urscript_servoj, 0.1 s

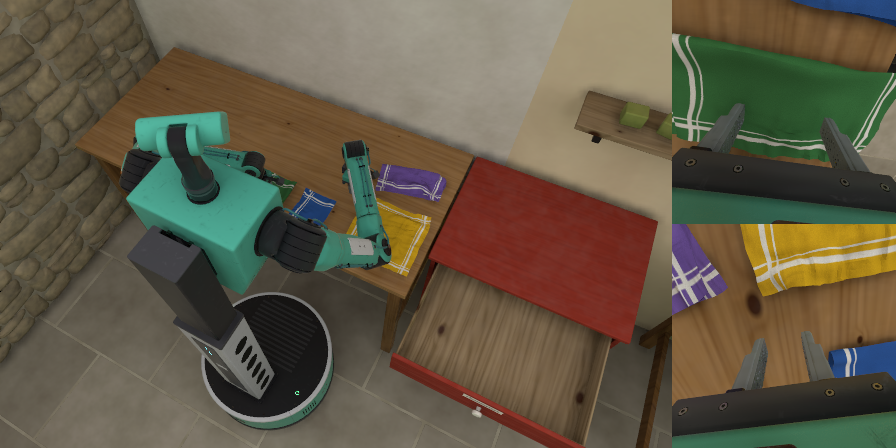R joints 33 16 -40 86 33 -102 127, 591 -136 860, -1 0 -100, -100 -1 1, 38. L joints 38 42 -76 118 46 -86 -18, 398 157 841, 0 -1 -100, -100 -1 0, 84. Torso joints 765. Base. Camera -382 -637 2385, 44 27 -85, 47 -88 -4
servoj([0.5745, 0.2868, -0.7013, 1.5078, 0.5733, -1.7873, 2.2194]) # right
rq_move(167) # right
servoj([0.6661, 0.7369, -1.3313, 2.0516, 0.8108, -1.5035, -0.3058]) # left
rq_move(60) # left
set_torso([0.765])
set_base([0.000, 0.000, 0.0000])

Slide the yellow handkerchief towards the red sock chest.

servoj([0.6781, 0.7429, -1.3203, 2.0754, 0.8287, -1.5265, -0.2993]) # left
